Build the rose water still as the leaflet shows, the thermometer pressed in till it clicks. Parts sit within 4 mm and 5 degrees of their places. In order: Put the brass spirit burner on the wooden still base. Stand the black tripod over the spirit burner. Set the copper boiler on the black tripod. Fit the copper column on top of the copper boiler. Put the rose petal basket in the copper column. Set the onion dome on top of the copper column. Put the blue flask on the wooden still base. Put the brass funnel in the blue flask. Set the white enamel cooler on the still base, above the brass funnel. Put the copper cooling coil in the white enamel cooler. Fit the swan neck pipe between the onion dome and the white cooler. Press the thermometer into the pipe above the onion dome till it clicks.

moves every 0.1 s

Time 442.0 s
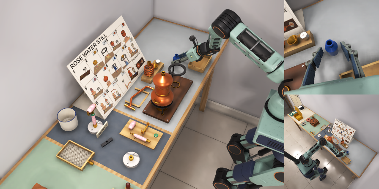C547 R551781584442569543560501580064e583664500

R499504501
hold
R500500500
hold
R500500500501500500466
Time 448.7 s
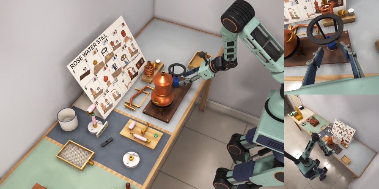C547 R555769531432569526535500594059e585642480

R518481494
R517483494500499500500
R516484495500498500500
R513486496499495501500
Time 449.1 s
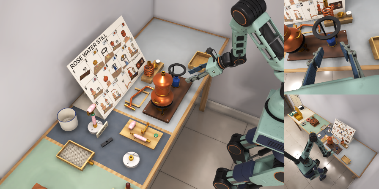C547 R563761528432569524533500594059e592634478

R510488498499491503500
R509489500498488505500
R509489501498485505500
R509488501498483506500
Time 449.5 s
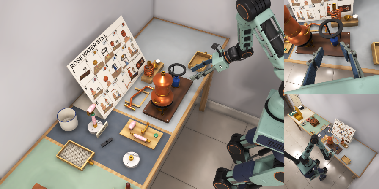C547 R567755528424564509514503599059e598633485

R508488501497482506500e506511524
R507490501497484505500
R506492501498486505500
R505494500499489504500
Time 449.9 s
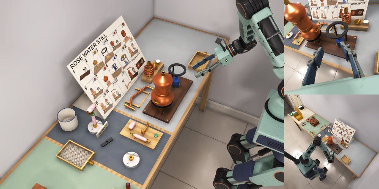C547 R570751528419558489491507599059e600637494

R503497500499493502500
hold
R500499500500499501500
hold
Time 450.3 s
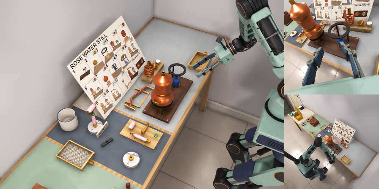C547 R571750528419557485487507599059e601638497

hold
hold
B502498500
B507492500
B513485500
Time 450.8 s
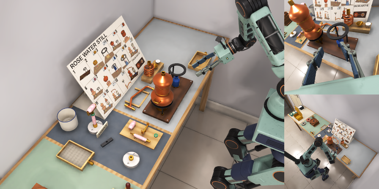C547 R570750531419557485487507599059e601638498

B519479500
R500501501 B523474500
B527470500
B529466500
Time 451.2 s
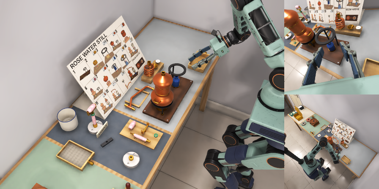C547 R566750546419557485487507599059e598639512

B531465501
B530466501
B528468500
B525471500
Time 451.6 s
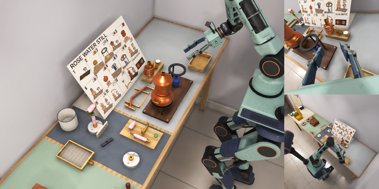C547 R562751565419557485487507599059e593639531

B521477500
B515483500
B510489500
hold
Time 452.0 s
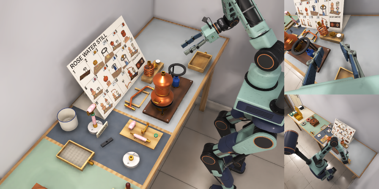C547 R560751574419557485486507599059e591639542

hold
hold
hold
hold
hold
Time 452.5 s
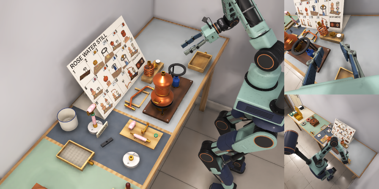C547 R560751574419557485487507599059e590639542

R497500500500498501500
R492501501499496501500
R485503503499493502500
R479503504499490504500
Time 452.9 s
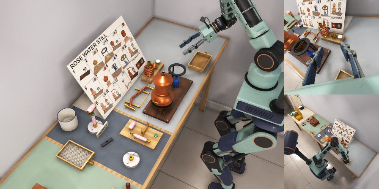C547 R556751574419555480481508598059e589641544

R472504504498486505500
R467505505498484506500
R465507505498483506500
R463508505498483506500e487535515
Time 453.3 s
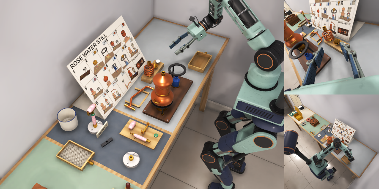C547 R545753576421549462461508592059e585652551

R462510504498484506500e487538514
R463512502498484507500e489541515
R467514500498483507500
R472515498499483507500
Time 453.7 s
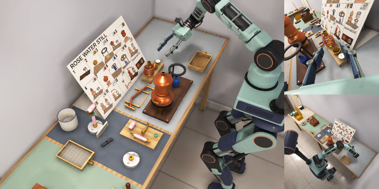C547 R527758578432539438435506576059e581671558

R480512496499485506500
R488509496498486506500
R494508497498489505500e507532512
R496507497499492504500e507524510
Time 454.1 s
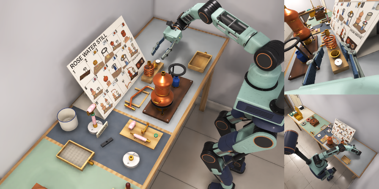C547 R522762577443533425421502561059e581688563

R497507497500495502500e504515505
R497507497500498501500
R499505498
hold
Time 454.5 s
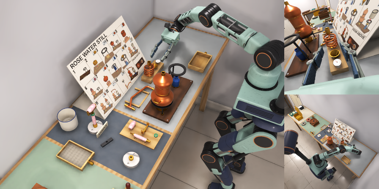C547 R520765575448531421417500555059e582693564

R500500500
hold
R500501500500500500497
R499504499
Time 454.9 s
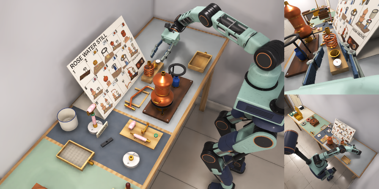C547 R520765575447531421417500555058e582693564

R497508497
R495515494
R493521492
R493521493
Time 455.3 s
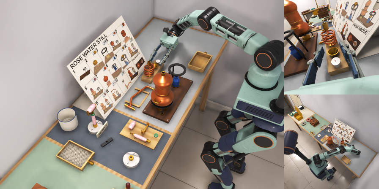C547 R518771573447531421417500555056e581697564

R495517494
R497512495
R498508496
R499505498
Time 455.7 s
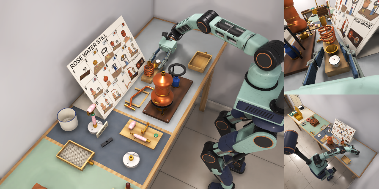C547 R517777571447531421417500555056e581701563

hold
hold
hold
R500500500500500500475
hold
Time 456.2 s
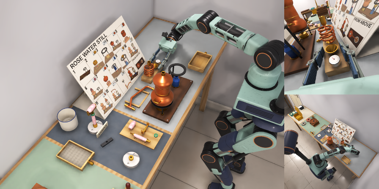C547 R516778571447531421417500555051e581702563

hold
hold
hold
hold
R500497500
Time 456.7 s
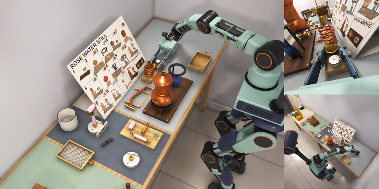C547 R516778571447531421417500555039e581702563

R500492500
R500486500
R501482501
R507481503500503501500
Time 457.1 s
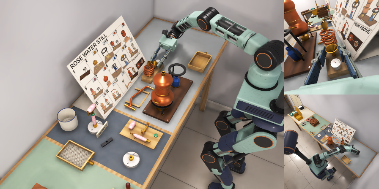C547 R517772571447531421417500556039e581696563

R515481507500506501500e503470500
R526483512500510502500e509466502
R536486516500514503500e516466506
R542490519499517504500e522471509
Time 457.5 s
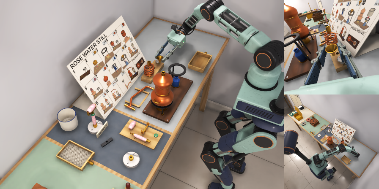C547 R525766574437530428424498565039e584682564

R544493520499517504500e524480511
R545496520499517504500
R545497520500517504500
R546498520500518504500
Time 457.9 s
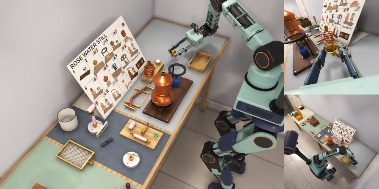C547 R544763583418525448445494583039e596674569

R545498520500517504500
R546499520499518504500e540494515
R546500520499518504500e542496514
R545501520500518503500
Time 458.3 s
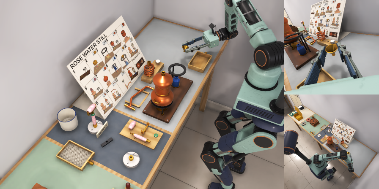C547 R567762592405519476474492596039e612671575

R545501520500518503500e542501510
R545501520500517504500e547501509
R545501520500517504500
R546502520499518504500e546504504
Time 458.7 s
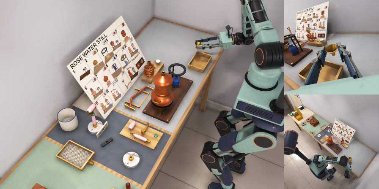C547 R587763601401513502501491600039e631672579

R545502519500518504500e548504501
R543502519500517504500
R537502516500515503500
R527501512500512502500e529502497
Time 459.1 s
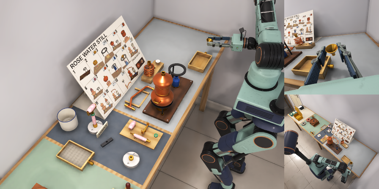C547 R604764608404508526525492596039e648675579

R519501508500508501500e526500496
R511500504500504501500e517499497
hold
hold
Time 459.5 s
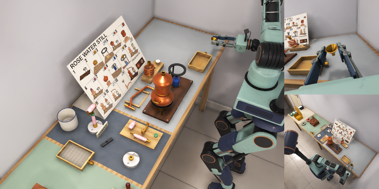C547 R610764610406506534533492594039e656675578

hold
B500501500
B500503500
R500500500 B499506500
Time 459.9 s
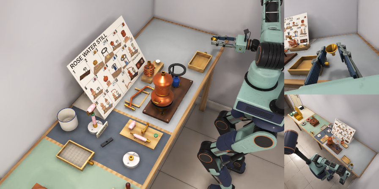C547 R609764610406507533533492594039e655675577

B499509500
B499512500
B500514500
B500517500
